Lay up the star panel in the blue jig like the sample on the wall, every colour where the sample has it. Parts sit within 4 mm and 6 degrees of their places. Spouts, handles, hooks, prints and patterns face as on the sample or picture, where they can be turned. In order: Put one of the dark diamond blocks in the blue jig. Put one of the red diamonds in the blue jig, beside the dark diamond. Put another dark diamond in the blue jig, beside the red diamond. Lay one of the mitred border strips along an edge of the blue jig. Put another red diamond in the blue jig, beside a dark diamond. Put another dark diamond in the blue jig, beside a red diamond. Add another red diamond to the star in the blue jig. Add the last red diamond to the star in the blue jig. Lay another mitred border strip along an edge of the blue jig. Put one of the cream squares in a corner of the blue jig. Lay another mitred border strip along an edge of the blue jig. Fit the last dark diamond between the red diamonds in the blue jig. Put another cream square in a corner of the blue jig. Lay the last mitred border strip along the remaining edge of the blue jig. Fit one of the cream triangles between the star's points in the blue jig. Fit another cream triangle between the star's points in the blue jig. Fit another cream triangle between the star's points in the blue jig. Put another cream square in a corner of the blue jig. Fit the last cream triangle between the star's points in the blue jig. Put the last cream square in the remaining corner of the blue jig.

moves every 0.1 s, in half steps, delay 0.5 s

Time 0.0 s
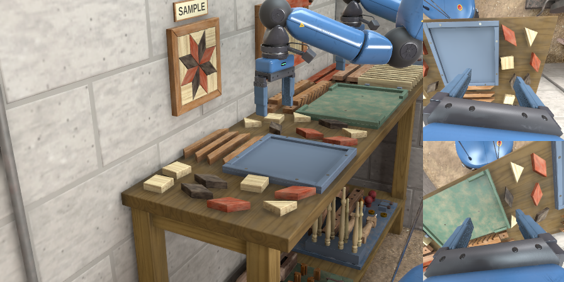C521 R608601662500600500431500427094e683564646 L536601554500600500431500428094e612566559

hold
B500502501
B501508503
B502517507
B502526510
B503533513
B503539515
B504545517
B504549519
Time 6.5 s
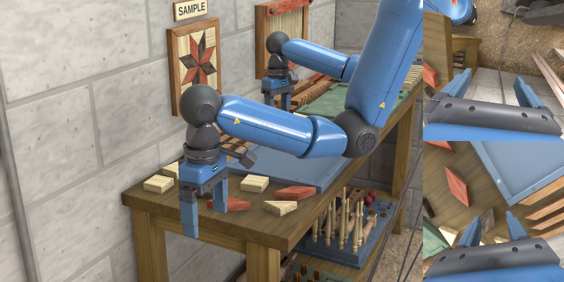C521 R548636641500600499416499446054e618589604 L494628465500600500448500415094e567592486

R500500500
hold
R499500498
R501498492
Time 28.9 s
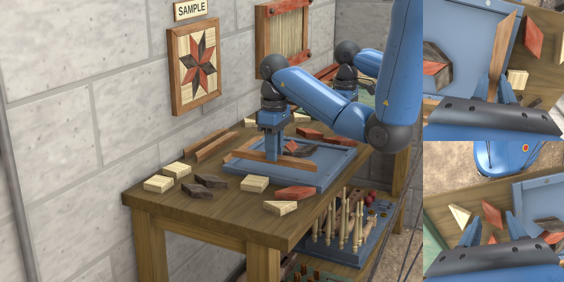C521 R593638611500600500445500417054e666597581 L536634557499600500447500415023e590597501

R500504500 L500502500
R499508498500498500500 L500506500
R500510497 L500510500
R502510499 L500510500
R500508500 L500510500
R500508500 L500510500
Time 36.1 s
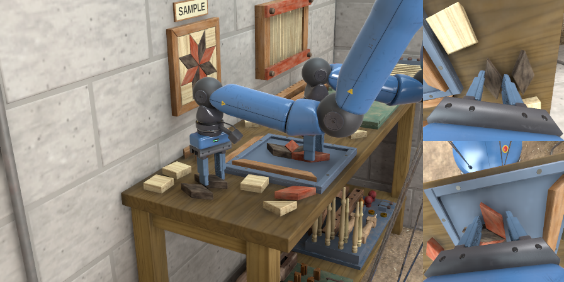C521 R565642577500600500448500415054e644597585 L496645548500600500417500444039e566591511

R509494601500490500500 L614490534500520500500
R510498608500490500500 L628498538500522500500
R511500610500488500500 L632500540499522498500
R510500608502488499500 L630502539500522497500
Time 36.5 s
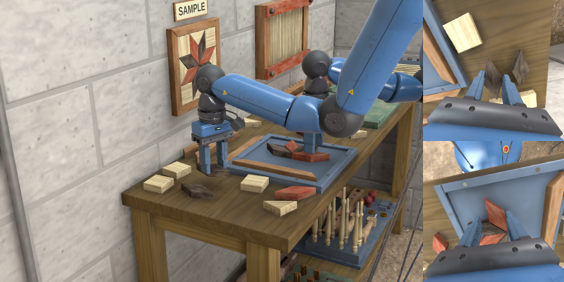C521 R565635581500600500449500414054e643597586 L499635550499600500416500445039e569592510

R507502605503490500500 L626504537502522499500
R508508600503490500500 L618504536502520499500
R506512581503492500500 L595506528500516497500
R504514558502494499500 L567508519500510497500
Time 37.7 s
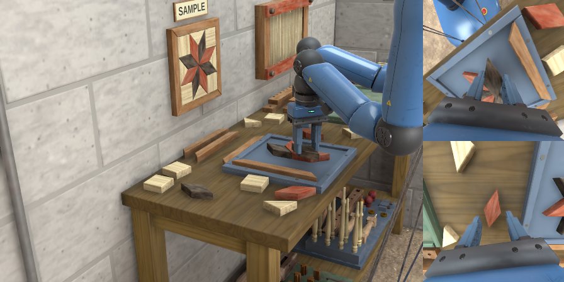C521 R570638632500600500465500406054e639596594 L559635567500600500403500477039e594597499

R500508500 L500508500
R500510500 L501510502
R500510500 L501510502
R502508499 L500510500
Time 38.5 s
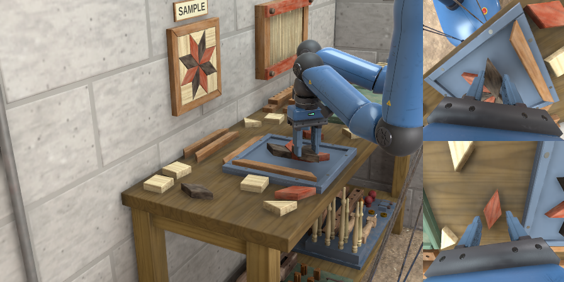C521 R570641632500600500465500406054e639596594 L559637567500600500403500477039e595597498

R500510500 L500510500
R500510500 L500510500
R500508500 L500510500
R502506499 L500508500
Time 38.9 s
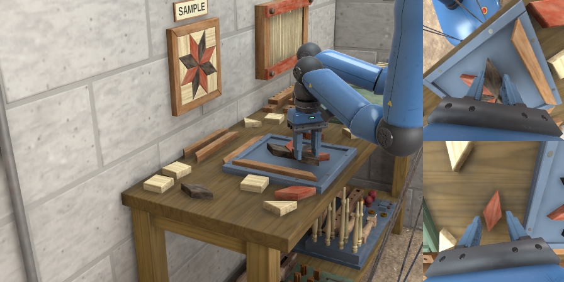C521 R570643632500600500465500406054e639596594 L559640567500600500403500477039e595598498

hold
hold
hold
R500500500500500500481 L500500500500500500510
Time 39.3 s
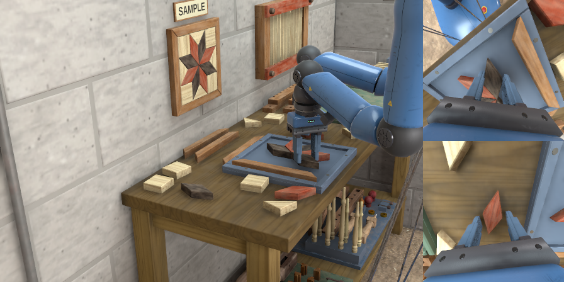C521 R570645632500600500465500406054e640596594 L559642567500600500403500477039e595598498

hold
hold
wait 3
R500492500 L500496500
R500476500 L500486500
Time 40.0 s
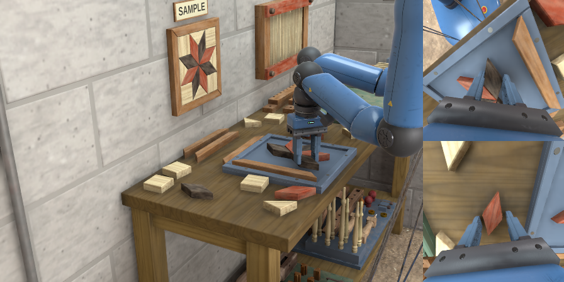C521 R570645632500600500465500406054e640596593 L559642567500600500403500477039e595598498

R496460495 L499476496500498500500
R490448487500496500500 L496468485500490500500
R478450471500490500500 L493470470500476500500
R459466443500480500500 L487480450500460500500
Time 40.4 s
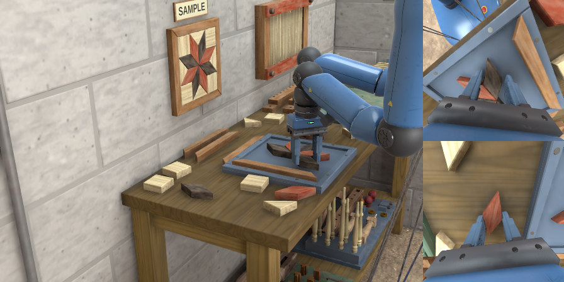C521 R570645632500600500465500406039e640596593 L559642567500600500403500477049e595598498

R444484417499472498500 L482490433500448500500
R435494401500468500500 L480498425500442500500
R429498398500466500500 L479500423497440500500
R428500396498464501500 L479500423497438500500
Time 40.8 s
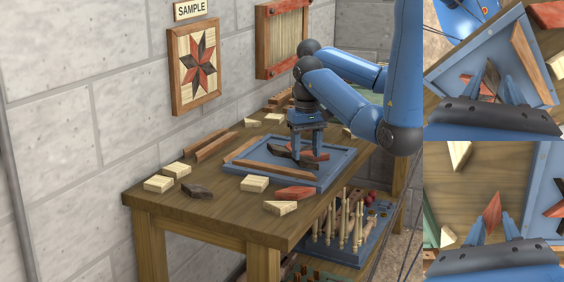C521 R568635629499600500468500405039e637596594 L558636564500600501405500468049e595598496

R429502398498464501500 L480502425500440500500
R432502401498468501500 L480506427500444500500
R440502412498472501500 L483508438498450501500
R456506436498478501500 L488512454498462501500
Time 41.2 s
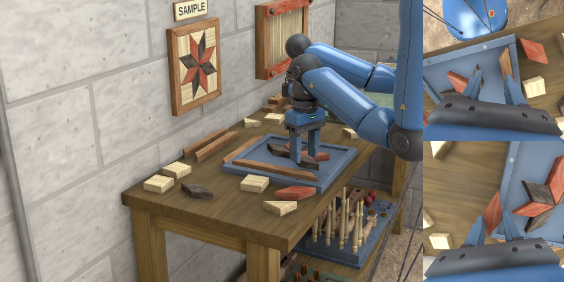C521 R556633611500600501488501401039e629594591 L554635551500600501423501436049e601597488

R471508459500486500500 L491514469498476501500
R487506480500492500500 L496512485498488501500
R496502495 L499508496
hold
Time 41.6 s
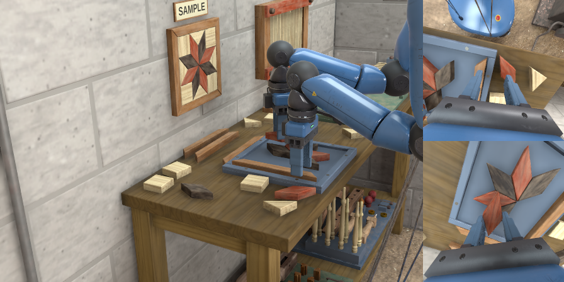C521 R541633589500600500514500401039e618591586 L550635534501600501459501409049e609596484

hold
hold
L500500500
R500504500 L501504502
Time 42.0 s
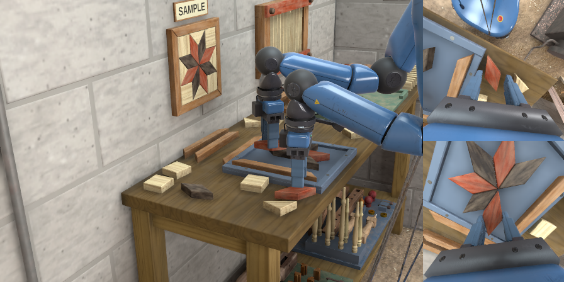C521 R536634581500600500524500403039e614589585 L548638528500600500474500403049e612596483

R500508500 L503508500
R499508498 L502510499
R499508498 L502510499
R500510500 L502510499
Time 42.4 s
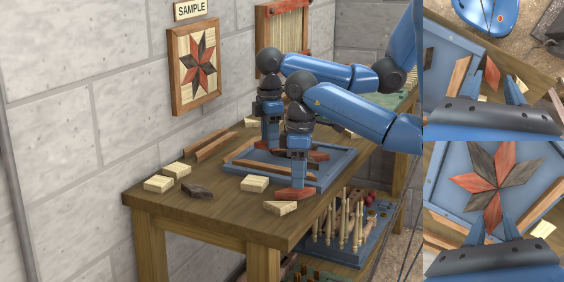C521 R536634581500600500523500403039e614589585 L548639528500600500474500403049e612596483

R502512499 L500510500
R500512500 L500508500
R501510502 L500508500
R501510502 L500508500
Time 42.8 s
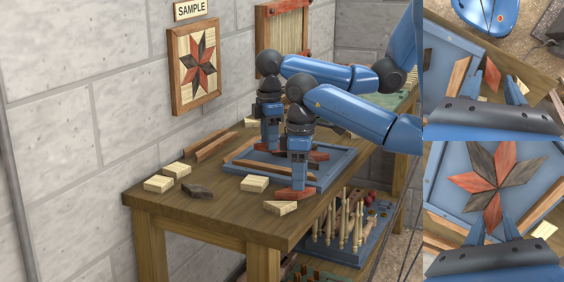C521 R535636581500600500523500403039e614589585 L548640528500600500474500404049e612596483

R500510500 L500508500
R500510500 L500510500
R500510500 L500510500
L500506500
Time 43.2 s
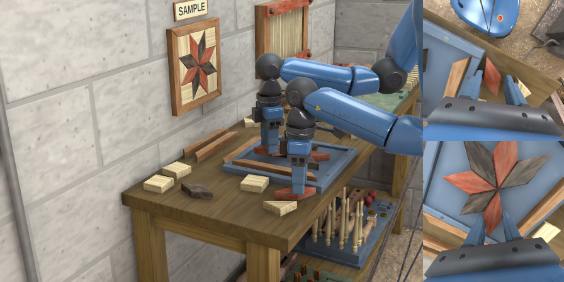C521 R535639581500600500523500403039e615589585 L548642528500600500474500404049e613595483

hold
hold
R503500500500500500510 L501500502500500500486
R503500500500500500508
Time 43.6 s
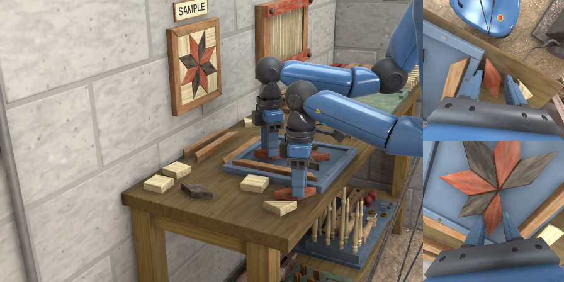C521 R535641581500600500523500403039e615589585 L548645528500600500474500404049e613595483

R500500500 L500498500
hold
hold
hold
R500498500
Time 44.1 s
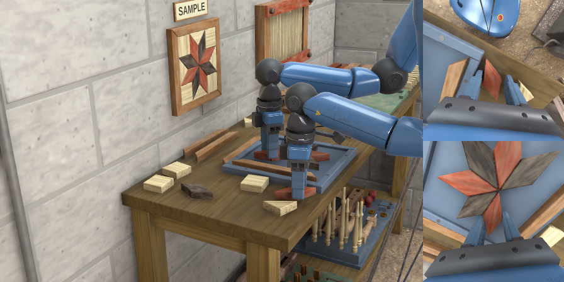C521 R536642581500600500523500403039e615590585 L548645528500600500474500404049e613595483

R500490500 L502486499
R500482500 L500470500
R495472506500496500500 L501454504500504500500
R487466513501492502500 L500446510500512500500
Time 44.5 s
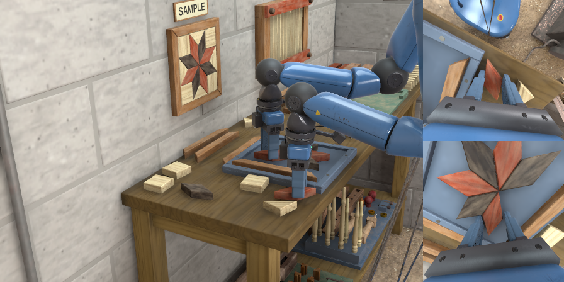C521 R536642581500600500523500403047e615589585 L548645528500600500474500404039e613595483

R474474522504484502500 L500458523500532500500
R463486534507476502500 L500476536500552500500
R453494541507472502500 L498490544500566500500
R449498542507470502500 L498498550502574499500
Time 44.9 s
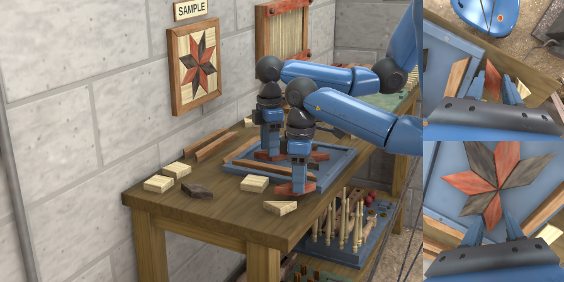C521 R535637582500600500525500403047e614589585 L548638529500600500471500404039e612596483

R449500542508470504500 L497500552500576497500
R450500543509468506500 L499498554500576500500
R450498543506468505500 L500498553500576500500
R449498542506470505500 L499500551500574500500
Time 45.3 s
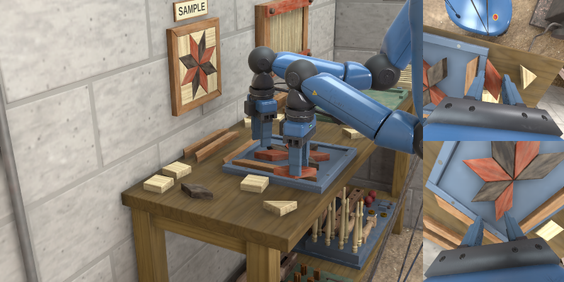C521 R527634588498600504540504408047e608586586 L548633536499600500440499420039e606597486

R449498542508470507500 L499500551502576499500
R449498542506470508500 L499500551502576499500
R451502538505470506500 L499500548500572500500
R454508535505472506500 L500502546501568502500
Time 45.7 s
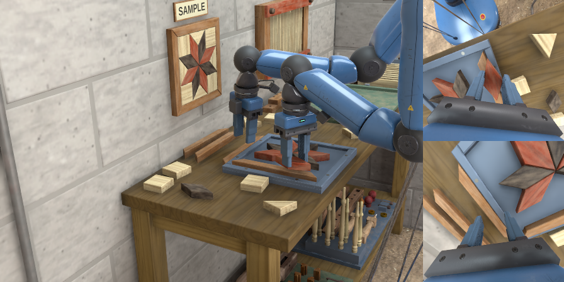C521 R514634599493599509563511423047e599580589 L548633549500600499404500473039e599598491

R463514528505478506500 L499504538503554500500
R475520519504486505500 L499504526502538499500
R486518511501492502500 L501504514500522500500
R495512504 L501504504500508500500
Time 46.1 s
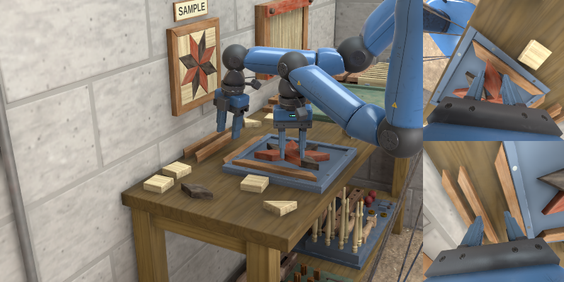C521 R503635608486598511578517440047e592574593 L548633560500600499404500529039e594597498

R500506500 L500502500500502500500
R502502499500500503500
hold
R501500502500500500500
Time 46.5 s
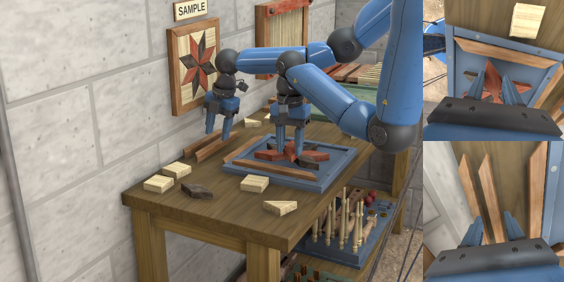C521 R498639612483598511583520448047e587568595 L547634565500600500414500552039e591597502

hold
hold
R500500497500500500486
hold
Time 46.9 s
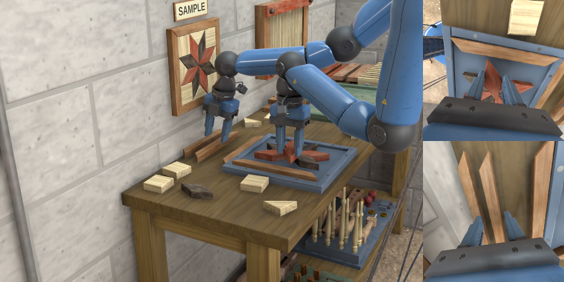C521 R498640612482598511583521449047e587569595 L547635565500600500415500553039e591597502

hold
hold
hold
R501506502
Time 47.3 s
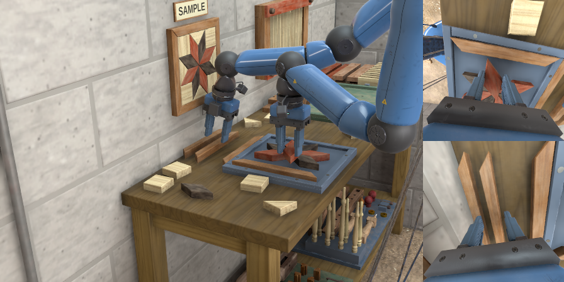C521 R498640612482598511583521449047e587569595 L547635565500600500415500553039e591597502

R500514500
R500518500
R500518500
R500514500
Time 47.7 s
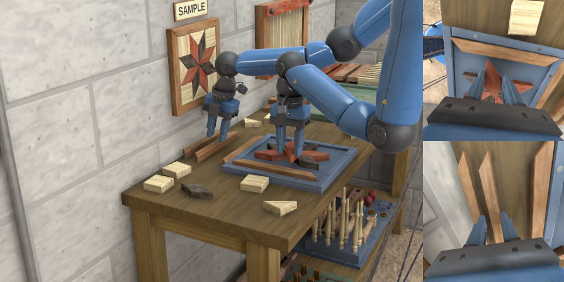C521 R498640612482598511583521449033e587569595 L547635565500600500415500553039e591597502

R500510500
R503506498
R506502495
R516500491
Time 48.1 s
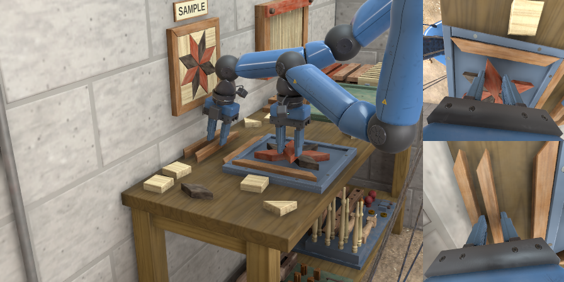C521 R498644612482598511583521449033e586568595 L547635565500600500415500553039e591597502

R526500485
R533500480496500491500
R533500480489500483500
R519500488486500478500
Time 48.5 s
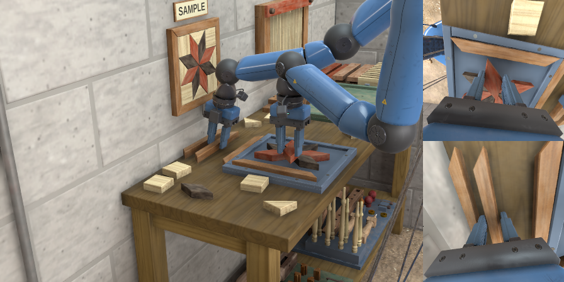C521 R499645612482598511583521449033e586568595 L547635565500600500415500553039e591597502

R503500498485500477500
R497496502491500484500
R498498501
hold
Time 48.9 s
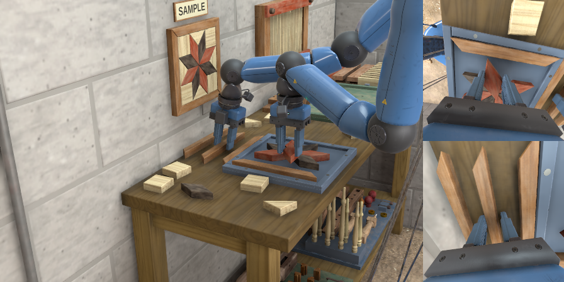C521 R505645608488599507584514448033e590572594 L547635565500600500415500553039e591597502

hold
hold
hold
L500502500
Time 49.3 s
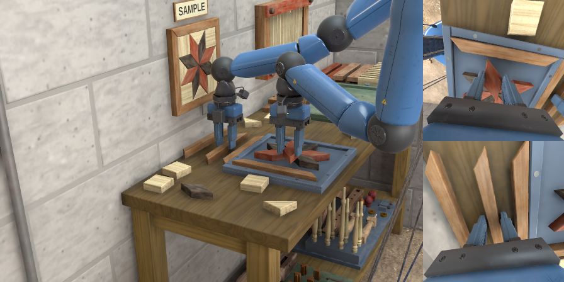C521 R505645608500600500585500448033e581562597 L547635565500600500415500553039e591597502

L500506500
L502508499
L503510498500498500500
L502510499
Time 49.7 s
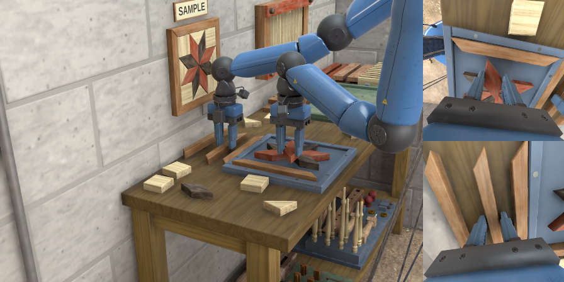C521 R506645608500600500585500448033e581561597 L547635565500600500415500553039e591597502

L500510500
L500510500
L500510500
L500510500
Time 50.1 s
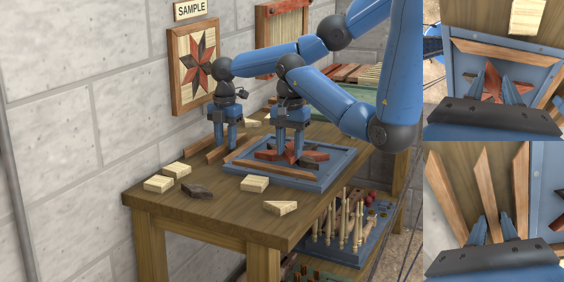C521 R505645608500600500585500448033e581561597 L548637565500600500415500552039e592597501

L502510499
L502510499500502500500
L501510502
L501508502
